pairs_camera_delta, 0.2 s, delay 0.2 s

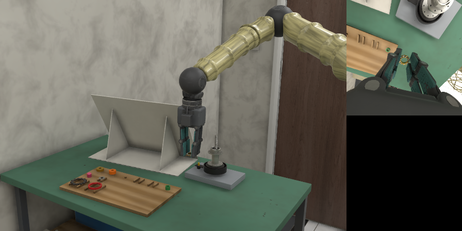R 57 113 1309, -2 97 26, 90 13 -42, 24. Base. Camera 614, 0 -96 -27

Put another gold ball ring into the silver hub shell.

position x=+59 y=-63 z=+56 rotation rx=+0.0 ry=+0.2 rz=-0.6 grip=-4 | base forward=+0 left=+0 turn_left=+0.0
